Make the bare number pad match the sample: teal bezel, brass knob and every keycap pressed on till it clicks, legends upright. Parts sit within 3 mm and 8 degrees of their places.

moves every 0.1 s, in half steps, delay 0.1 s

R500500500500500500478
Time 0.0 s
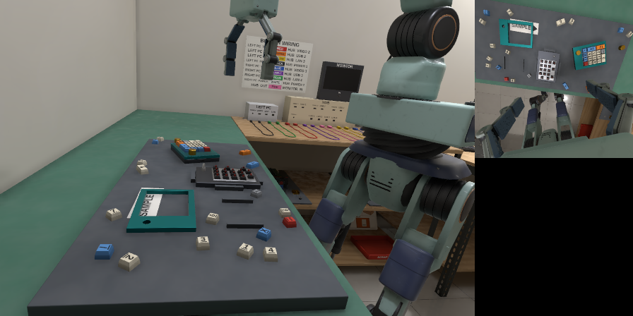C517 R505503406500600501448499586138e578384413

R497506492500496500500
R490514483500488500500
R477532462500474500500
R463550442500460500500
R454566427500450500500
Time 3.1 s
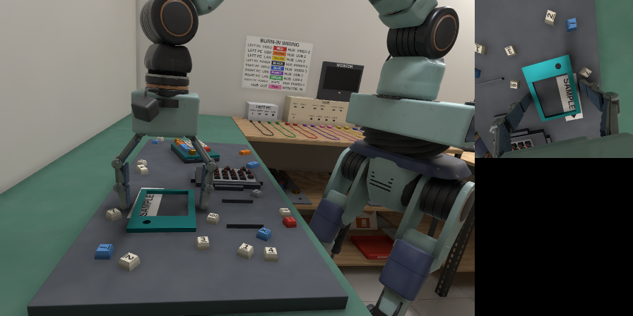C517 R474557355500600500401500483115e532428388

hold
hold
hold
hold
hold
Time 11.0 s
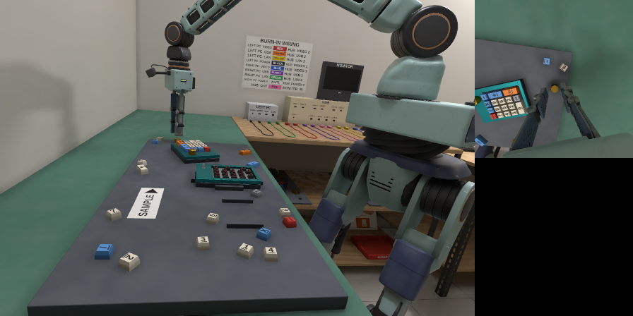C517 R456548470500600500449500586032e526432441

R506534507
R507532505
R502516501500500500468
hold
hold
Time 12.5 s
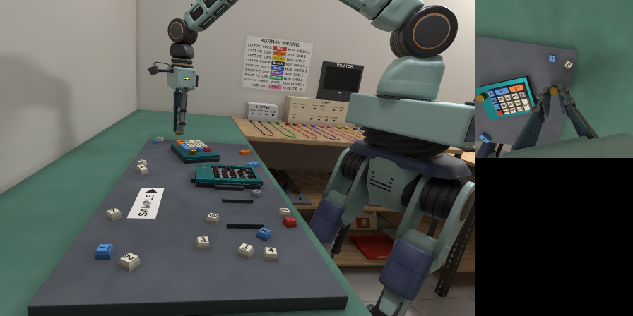C517 R459545466499600500449500586019e528426438

R546498387
R547500385
R548500388
R548500390
R546500389
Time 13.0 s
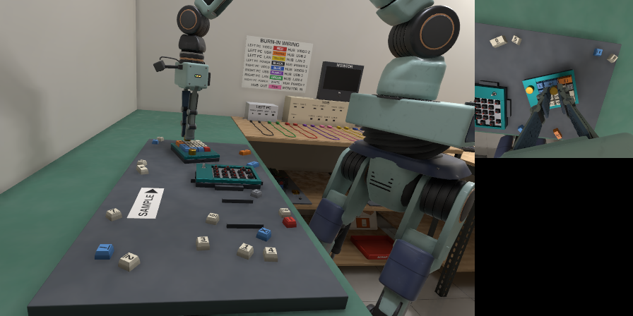C517 R471544436499600501449499586019e535413421

R544500388
R545502391
R540504402
R531504424
R520504452
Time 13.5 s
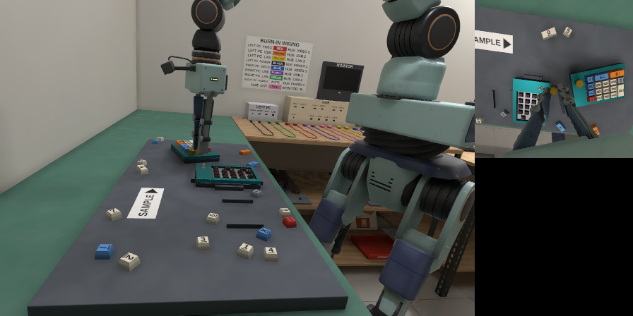C517 R483544407499600501449499586019e542407406

R509504478
hold
hold
hold
R500506500
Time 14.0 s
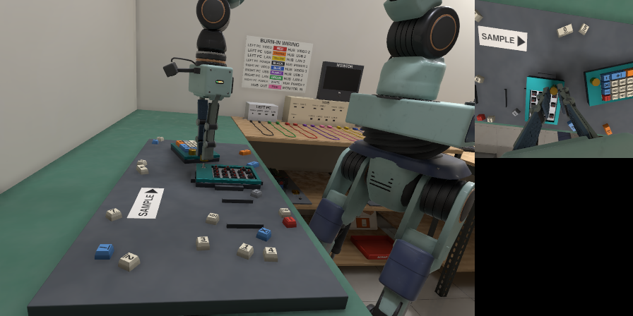C517 R486545400500600500449500586019e543407403

R499512502
R499512502
R500510500
R500510500
R500514500
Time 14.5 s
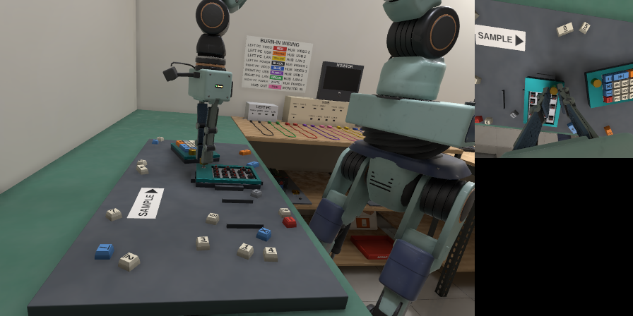C517 R486547400500600500449500586019e542408403

R500516500
R500518500
hold
hold
R500514500
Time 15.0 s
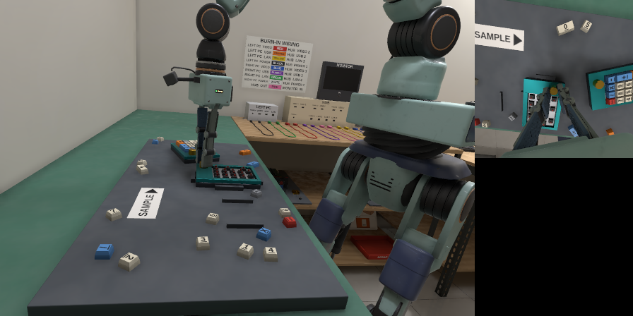C517 R486549400499600500449500586019e540409403

hold
R500512500
R500506500
R500500500500500500510
R500498500500500500508
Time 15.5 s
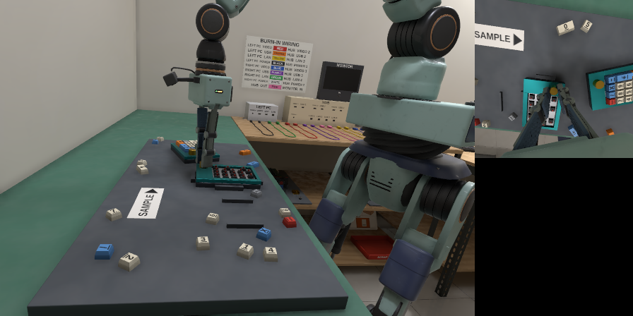C517 R486549400500600500449500586019e541410403

hold
hold
R500498500
R500488500
R503480499500498500500
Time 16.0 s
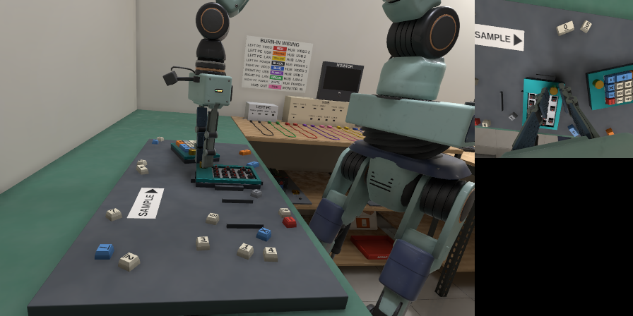C517 R486549400500600500449500586027e541409403

R508480490500492500500
R517486479500484500500
R537492457500468500500
R556498439501452498500
R565500425500442500500
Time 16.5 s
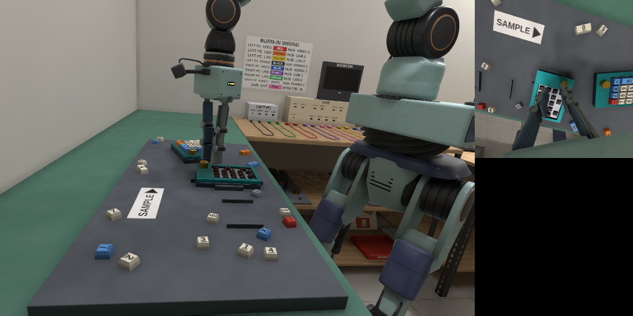C517 R491545394500600500435500576027e545405402

R571500417500436500500
R572500415500434500500
R574500414501432498500e530488465
R574500416501432498500
R573504418500434500500
